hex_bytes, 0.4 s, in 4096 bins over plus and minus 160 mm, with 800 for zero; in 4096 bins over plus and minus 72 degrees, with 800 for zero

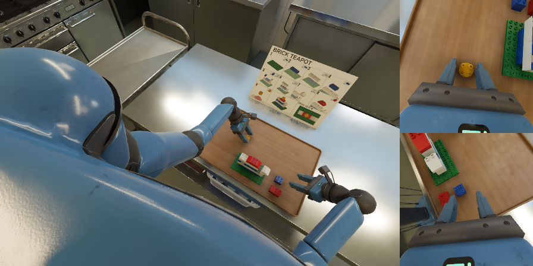R 415 764 199, -37 79 49, 80 0 60, 46. L 251 824 445, 54 78 -33, -53 0 -85, 46. Base. Camera 1696, 0 87 50, 100 0 0

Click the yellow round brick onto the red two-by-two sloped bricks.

80080080080080080083C7FD801804800800800F0B800800800
